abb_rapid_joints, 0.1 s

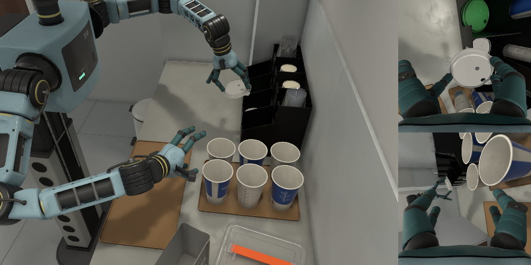R joints -3 58 -1 114 -69 50 -58, 485 -204 201, 45 81 -37, -14 -34 -93, 100, tips 19 -58 131, 19 58 131, -19 58 131, -19 -58 131. L joints 92 40 -92 93 -102 79 47, 572 167 186, 29 0 -96, 95 -13 29, 112, tips 19 52 132, 19 -92 115, -19 -31 131, -19 60 132. Torso joints 804. Base. Camera 590 -845 855, -10 74 -67, 99 13 0
T_ROB_R: MoveAbsJ [-2.6,58.5,-0.7,114.5,-69.5,49.5,-58.1], vmax, fine, tool0;
T_ROB_R: g_MoveTo 99.7;
T_ROB_R: Set_thumb [18.7,-58.0,131.5];
T_ROB_R: Set_index [18.6,57.9,131.5];
T_ROB_R: Set_middle [-18.6,58.2,131.4];
T_ROB_R: Set_ring [-18.6,-57.7,131.3];
T_ROB_L: MoveAbsJ [92.3,40.2,-92.0,92.8,-102.2,79.2,46.9], vmax, fine, tool0;
T_ROB_L: g_MoveTo 111.7;
T_ROB_L: Set_thumb [18.7,52.0,131.9];
T_ROB_L: Set_index [18.6,-92.4,114.9];
T_ROB_L: Set_middle [-18.6,-31.2,131.4];
T_ROB_L: Set_ring [-18.6,60.4,132.0];
Set_torso [803.6];
Set_base [0.0,0.0,0.0];

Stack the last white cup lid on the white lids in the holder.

T_ROB_R: MoveAbsJ [-4.6,58.1,1.9,114.6,-71.9,49.8,-69.2], vmax, fine, tool0;
T_ROB_R: g_MoveTo 99.3;
T_ROB_R: Set_index [18.6,57.8,131.5];
T_ROB_R: Set_middle [-18.6,58.2,131.5];
T_ROB_R: Set_ring [-18.6,-57.7,131.4];
T_ROB_L: Set_thumb [18.6,50.8,131.7];
T_ROB_L: Set_middle [-18.6,-20.6,129.6];
T_ROB_L: Set_ring [-18.6,50.3,134.5];
Set_base [0.0,0.1,0.0];
